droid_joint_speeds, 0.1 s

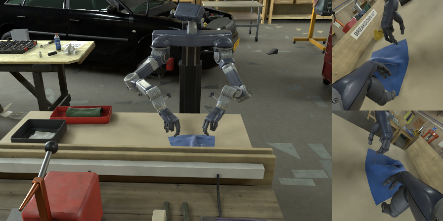R joints 29 71 -74 60 85 -61 -33, 633 -111 865, 1 1 -100, 57 82 1, 44, tips 10 16 122, 29 77 129, 2 74 127, -10 40 65, -22 40 58. L joints 23 54 -46 70 53 -74 -24, 614 100 864, 0 -1 -100, -68 73 -1, 44, tips 16 -17 124, 26 -75 126, 5 -77 126, -10 -41 64, -22 -40 58. Torso joints 529. Base. Camera 2220 -55 1744, -90 -5 -43, -5 100 -1

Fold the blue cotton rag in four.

[-0.03, -0.03, 0.00, -0.05, -0.01, 0.03, -0.04, 0.51, 0.012, 0.006, 0.002, -0.023, 0.004, -0.009, 0.010, -0.008, -0.008, 0.000, 0.000, 0.000, 0.000, 0.000, 0.000, 0.00, -0.05, 0.00, -0.04, 0.02, 0.07, -0.10, 0.51, 0.000, 0.000, 0.000, 0.000, 0.000, 0.000, 0.000, 0.000, 0.000, 0.000, 0.000, 0.000, 0.000, 0.000, 0.000, 0.000, 0.000, 0.000, 0.00]
